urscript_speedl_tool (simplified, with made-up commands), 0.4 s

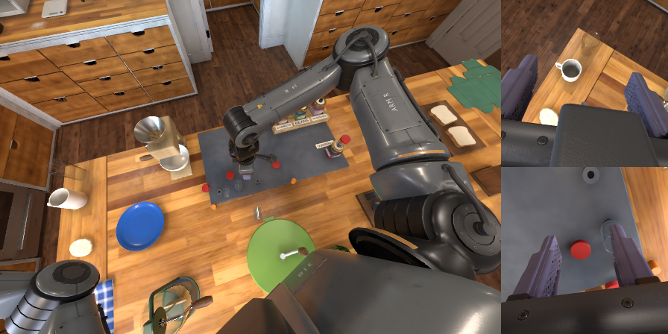R -16 629 233, 1 100 0, 6 0 -100, 52. L -698 265 52, -45 70 55, 77 0 64, 94. Base. Head -39 69. Camera 1688, 0 93 36, 100 0 0

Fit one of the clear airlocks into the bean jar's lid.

right: speedl(in_tool([-0.091, 0.080, 0.050, 0.01, 0.00, -0.54]), a=5)
right: rq_move(113)
left: speedl(in_tool([0.000, 0.000, 0.000, 0.00, 0.00, 0.00]), a=5)
left: rq_move(0)
set_base([0.000, 0.000, 0.000])
set_head([0.00, 0.00])
